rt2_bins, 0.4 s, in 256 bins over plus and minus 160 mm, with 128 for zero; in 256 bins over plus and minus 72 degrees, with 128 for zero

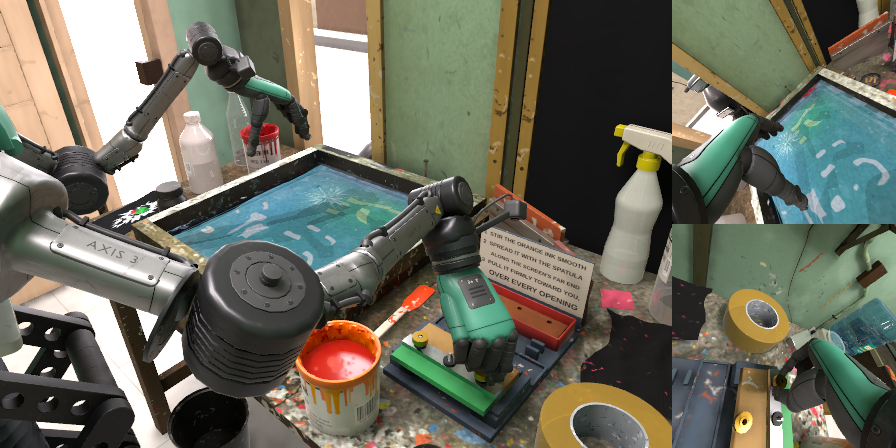R 529 -401 81, -1 1 -100, -29 -96 -1, 7, tips 15 32 124, 16 63 125, 7 45 62, -10 42 56, -22 41 51. L 556 125 234, 0 0 -100, -100 0 0, 96, tips 15 12 123, 21 -106 124, 4 -106 125, -13 -107 122, -28 -104 102. Base. Camera 118 -705 597, 48 72 -51, 81 -58 -7

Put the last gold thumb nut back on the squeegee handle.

0 129 127 127 128 127 155 228 126 115 132 127 139 131 128 128 128 128 128 128 128 128 128 128 128 128 128 128 128 0 128 128 128 128 128 128 128 128 128 128 128 128 128 128 128 128 128 128
